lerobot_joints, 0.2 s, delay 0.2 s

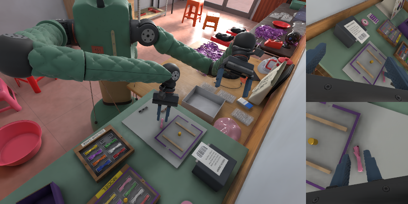R joints 109 -3 -103 107 -98 87 126, 593 264 52, 45 -14 -88, -29 -96 1, 26. L joints 9 61 31 126 -95 80 16, 616 519 234, 75 -40 -53, -32 -92 24, 110. Torso joints 452. Camera 1037 120 655, -67 14 -73, 15 99 6
{"right_j1.pos": 109.5, "right_j2.pos": -2.6, "right_j3.pos": -103.4, "right_j4.pos": 107.2, "right_j5.pos": -98.5, "right_j6.pos": 87.3, "right_j7.pos": 126.2, "right_grip.pos": 23, "left_j1.pos": 8.8, "left_j2.pos": 60.8, "left_j3.pos": 30.5, "left_j4.pos": 126.4, "left_j5.pos": -94.9, "left_j6.pos": 79.8, "left_j7.pos": 16.4, "left_grip.pos": 100, "t1.pos": 451.6}

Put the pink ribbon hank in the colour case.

{"right_j1.pos": 108.4, "right_j2.pos": -2.9, "right_j3.pos": -104.5, "right_j4.pos": 107.1, "right_j5.pos": -99.7, "right_j6.pos": 86.6, "right_j7.pos": 126.9, "right_grip.pos": 23, "left_j1.pos": 8.7, "left_j2.pos": 60.7, "left_j3.pos": 30.5, "left_j4.pos": 126.4, "left_j5.pos": -94.9, "left_j6.pos": 79.7, "left_j7.pos": 16.3, "left_grip.pos": 100, "t1.pos": 451.5}
